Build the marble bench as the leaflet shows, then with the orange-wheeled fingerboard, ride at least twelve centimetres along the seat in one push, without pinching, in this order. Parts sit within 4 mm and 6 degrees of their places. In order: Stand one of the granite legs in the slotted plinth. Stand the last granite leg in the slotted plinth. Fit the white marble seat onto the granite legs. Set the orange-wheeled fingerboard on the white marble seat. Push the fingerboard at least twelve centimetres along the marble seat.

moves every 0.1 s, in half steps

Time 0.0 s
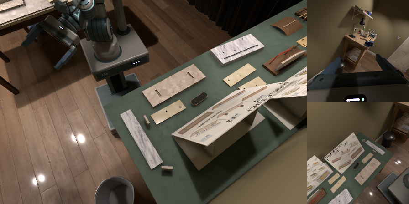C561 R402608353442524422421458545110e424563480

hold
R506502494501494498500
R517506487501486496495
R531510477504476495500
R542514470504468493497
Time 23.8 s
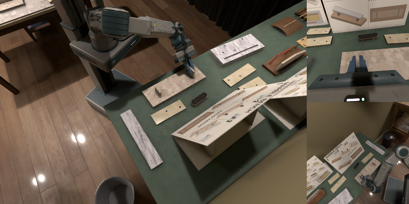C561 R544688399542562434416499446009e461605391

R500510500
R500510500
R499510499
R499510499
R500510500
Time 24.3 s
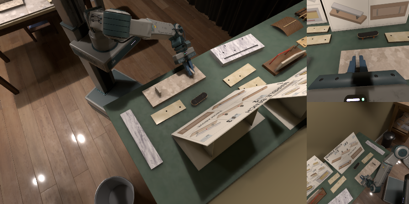C561 R544690399542563434416499446009e462606390

R500510500
hold
hold
R500506500501500501522
hold
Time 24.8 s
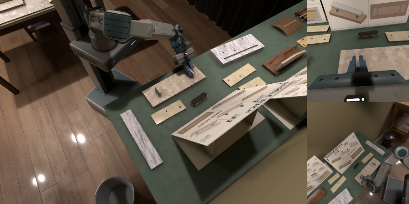C561 R544691399541563434416499446015e462607390

hold
hold
hold
hold
R499472499
R495446494500500500508
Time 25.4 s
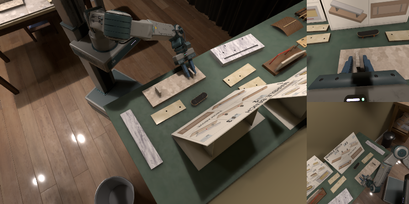C561 R544691399541563435416499446031e462606390

R478426472
R458428446501500499509
R438442424
R429458416499500498508e389464486
R425478412e393478485
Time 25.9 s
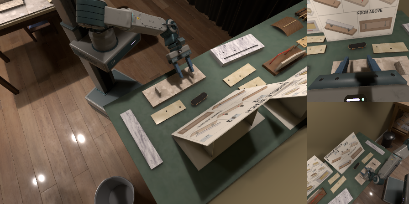C561 R533675385542563435416499446056e440593389

R423492410500502500508e396486488
R420504413e401494491
R420512416500500500508
R419518414500500500500
R420522413500502500507
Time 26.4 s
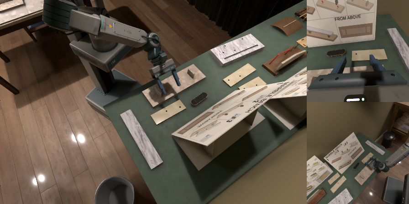C561 R513676363541563434416500446072e415592387

R420524416
R420526416501500501503
R419526414
R419526414500502500500
R420522416
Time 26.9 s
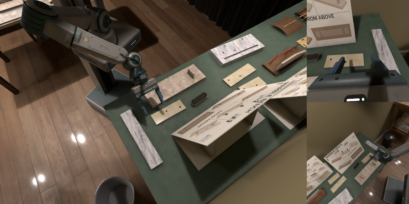C561 R493682341540564435415500447082e396597387

R422518417
R428512422
R435508429
R452502446
R465500464
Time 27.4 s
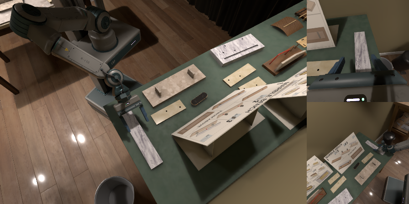C561 R476685323540564434415500448082e384600389

R484500482
hold
R500500500
hold
R501502499500500500497
R506518492
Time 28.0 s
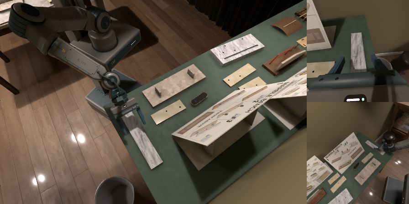C561 R474686320540564434415500448082e383600390

R512536484
R517546477501500501497
R519546476
R515538481500500500500
R509528486
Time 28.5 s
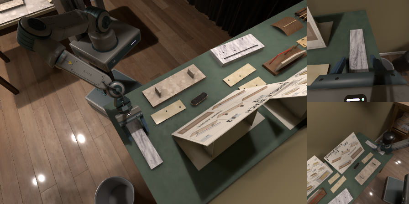C561 R478696315540564435415500447076e386610382

R505514493
R503504497
hold
R500500500500500500497
R500500500
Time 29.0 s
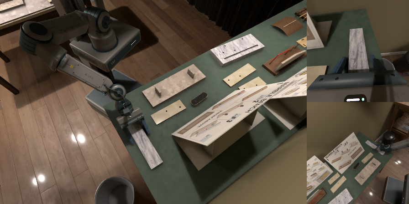C561 R478697314540564435415500447073e386612381

R500500500500500500460
R500500500500500500460
R500500500500500500490
R500500500500500500490
R500500500500500500490
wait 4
R500474506500498500500
R500450516500492500500
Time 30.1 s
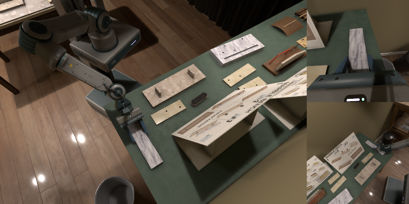C561 R478695315541565436415500447058e386611382

R504438544499480499500
R505446573497468497500
R509456583497462497500
R513462582497460500500
R522466579499460499500
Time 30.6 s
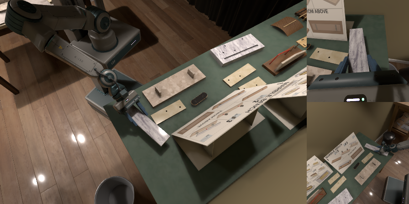C561 R480684332558564449435500424058e380598392

R526468575499460499500
R531472571499460499500
R538476568500458500500
R544478565500458500500
R544478562500460500500
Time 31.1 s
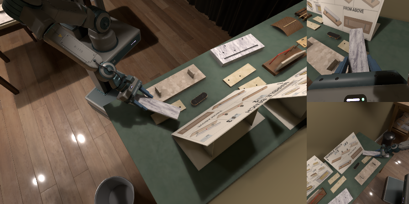C561 R490678350573563474466500406058e383590398

R547482560500460500500
R549484558500460500500
R553488557500460500500
R552490556500462500500e554486492
R553494554499462501500e561488491
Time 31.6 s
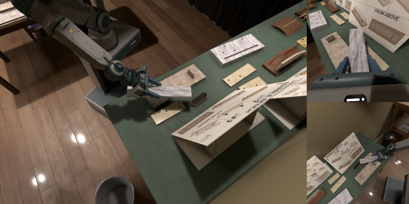C561 R503675364577564500500500400058e394585398

R555496553499460501500e564490491
R553498554500460500500e562498488
R550498554500460500500e556504485
R546502555500462500500
R543504555500462500500
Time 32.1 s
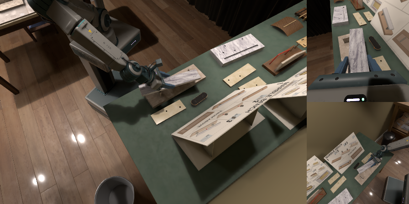C561 R516676378571565527535500406058e409585394

R538506552500466500500
R531508547501470499500
R521514532501478499500
R510520518501488499500
R502514506
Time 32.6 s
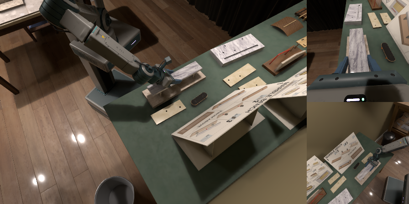C561 R522679387565564541553501415058e418589389

hold
hold
R500496500500498500500
hold
hold
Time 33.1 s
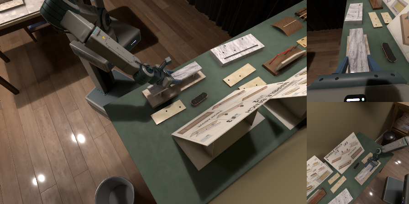C561 R522680387564564542554501416058e418590389

R500504503
R502510506499500499500
R501514504
R501512501
R499510499
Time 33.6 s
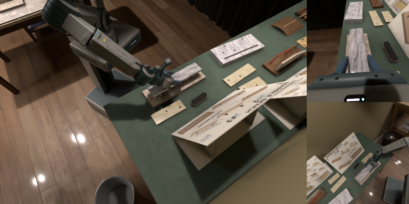C561 R522683388564564541554500416058e418592387

R500508500
R499504501
R499500501
hold
hold
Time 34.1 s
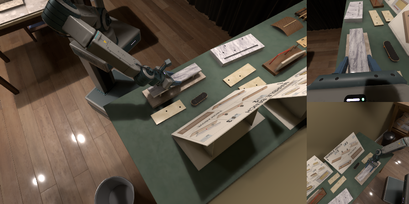C561 R522684388565564541554500416058e418593387

hold
R500502500499500501522
hold
hold
R500500500500500500500
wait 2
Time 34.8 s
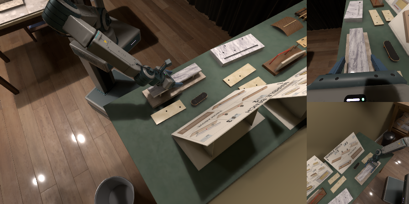C561 R522684388564565541554500416080e419593387

R500480497
R505458493500500500492
R521444476501498499500
R541448456502496496492
R557472434503496495500
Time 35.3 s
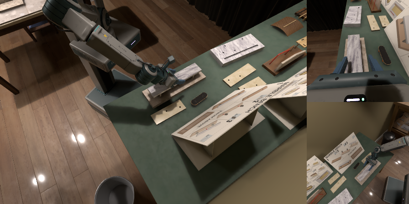C561 R526675383565564542555500416064e421590389

R561498427504496496493
R561522427503496497500
R560536431502496496500
R549542444502496496500
R540542454502496496500
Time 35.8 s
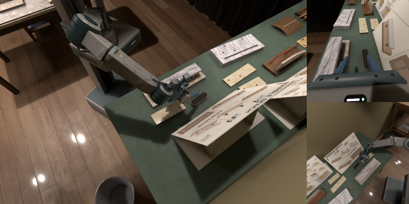C561 R540679367565560546558500419057e435607379

R530534468
R521526479501498499500
R510512491
R503504497
hold
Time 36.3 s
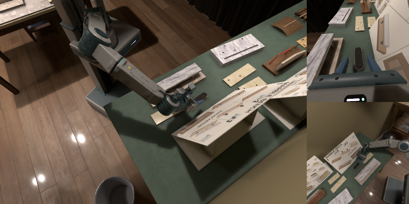C561 R546685361564559549560501420057e441615377

hold
R511516506499500499496
R520532514499500499493
R528544520
R528544520
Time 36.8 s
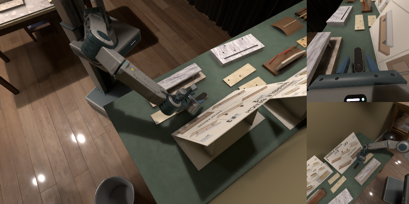C561 R549691363565559549560500420050e443619376

R523536517
R516526512
R508514506
hold
hold
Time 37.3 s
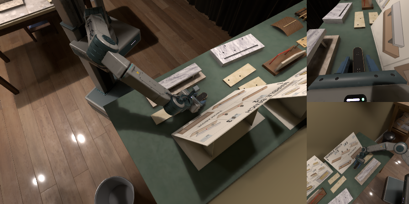C561 R553697366565559548560500420050e446623376

R500498500500500500497
hold
hold
R500500500500500500460
R500500500500500500460
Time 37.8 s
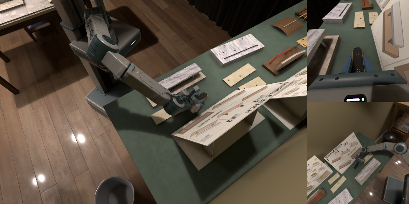C561 R553696366565559548560500420031e446622376

R500500500500500500490
R500500500500500500490
R500500500500500500490
hold
hold
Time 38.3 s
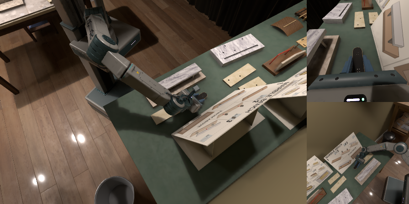C561 R553696366565559548560500420031e446622376

hold
hold
R497476500e501480507
R490454501
R464438508500502500500
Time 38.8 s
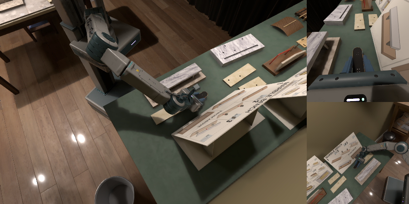C561 R552692366565559548560499420031e446619377

R433440514
R413440516502504499500
R408444520
R405452520501504499500
R402458519
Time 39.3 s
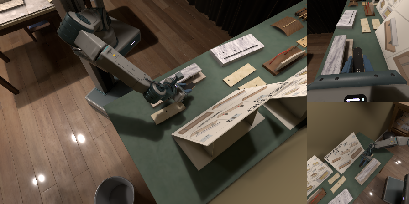C561 R532678370567558546557499418031e425602381

R399468522501504501500
R402480525
R411494526501502501500
R424506522500502500500e445474525
R449518515
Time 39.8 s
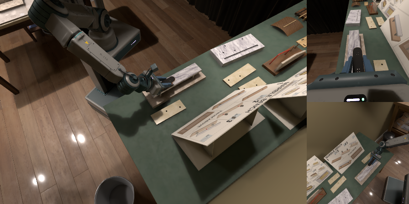C561 R509674376568559544554500416031e406591389

R475524508
R493518504
R499508501
hold
hold
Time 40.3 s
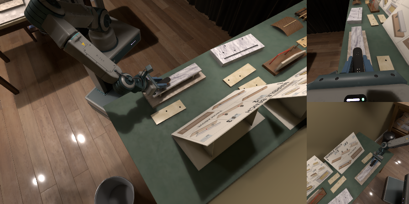C561 R505677377568559544554500416031e404592389

R501506499500502500500
R500512500
R500516500
R499514499
hold
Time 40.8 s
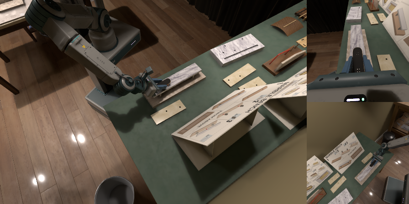C561 R505680377568559543554500416031e404593387

R500502500
hold
hold
hold
R500500500500500500514
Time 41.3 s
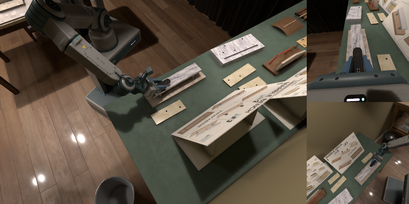C561 R505680377568559543554500416031e404594387

hold
hold
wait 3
R501486501500500503500
R504474502497500505500
R507474505491500514500
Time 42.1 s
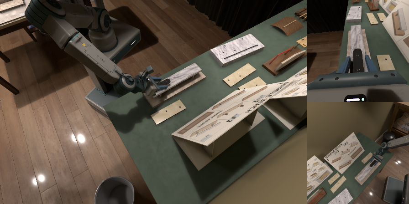C561 R506678377567560543554500416045e405591389

R508484506486500520500
R511492506486500523500
R508496506487500519500
R505496503491500514500
R501498501494500511500
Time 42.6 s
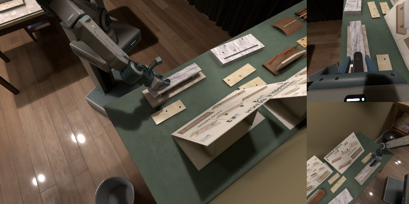C561 R508676378557574536554500416045e415581397

R503498500
hold
R500500500
R499500501500500500460
R500500500500500500460
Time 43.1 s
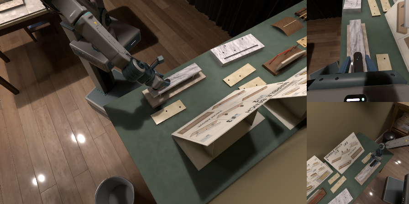C561 R508675378555576535554500416045e416580398

R500500500500500500460
R500500500500500500486
hold
hold
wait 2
R500510500
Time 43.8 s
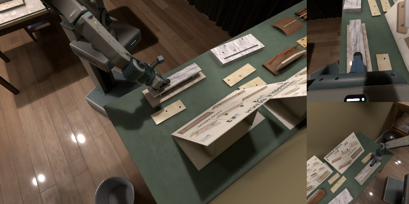C561 R508675378555576535554500416000e416580399

R500518500499500501500
R500522500
R501516501
R511510509
R526508517
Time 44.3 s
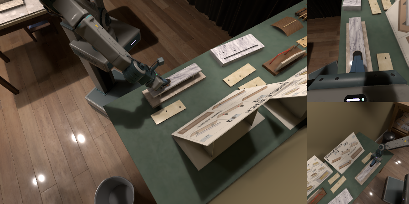C561 R508678379554577534553500416000e417581397

R544508528
R555508535
R563508541
R565508544e551502503
R568508544e552502505
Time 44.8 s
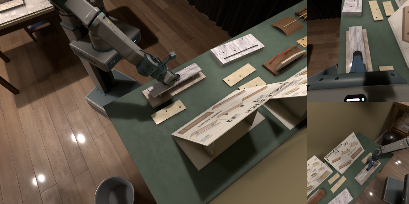C561 R522678387555576534554499416000e426581397

R565508544e552504505
R560508541e546506504
R554508537
R546508531
R539508527
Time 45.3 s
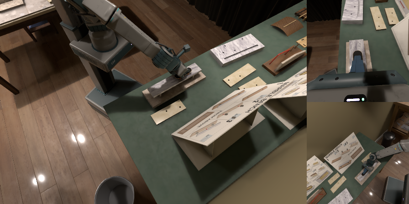C561 R536678397555577534554499416000e437582399

R528508520
R522508516
R512508511
hold
hold
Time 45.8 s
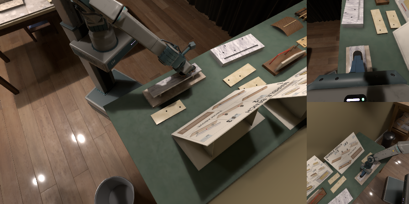C561 R541678400555577534554499416000e440583399

hold
hold
hold
hold
hold
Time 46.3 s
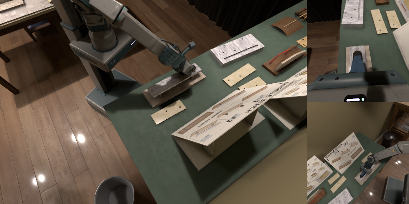C561 R541678400555576534553499416000e440583399

R500502500
R500492500501498501510
R496470498500500500508
R490446495500500500536
R471428483
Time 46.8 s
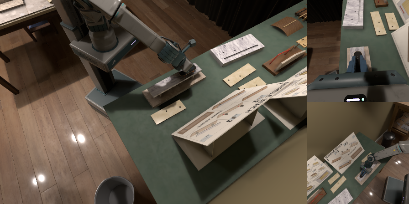C561 R541675399555576534554500416012e438580402

R456422472500500500540
R450428467500500500531
R455438473500500500523
R469456480e480478526
R478470487e487486519
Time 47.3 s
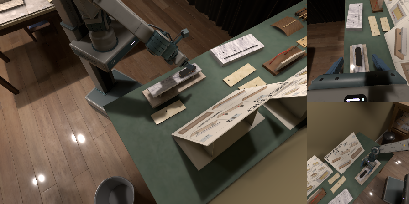C561 R530656393555577534553500415090e429572410

R489484494
hold
hold
hold
hold
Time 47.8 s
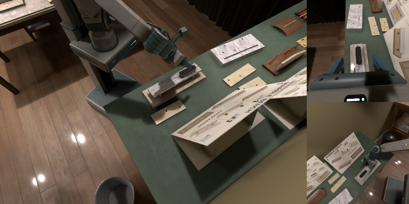C561 R529654392554577534554500416090e428571411

hold
hold
hold
hold
hold
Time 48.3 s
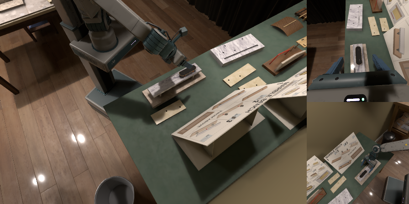C561 R529654392554577534554500416090e428571411

done
